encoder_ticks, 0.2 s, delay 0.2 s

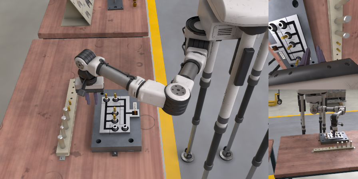R joints -70 93 82 105 -95 -97 56, 705 142 965, -1 0 -100, 100 -5 -1, 22. Torso joints 640. Base. Camera 582 1038 1895, -4 -71 -70, -100 7 -1
1255,3101,2981,3247,968,942,2690,22,640,0,0,2048

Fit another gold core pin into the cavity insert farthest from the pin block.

1443,3085,3022,3065,1010,974,2688,22,644,0,0,2048
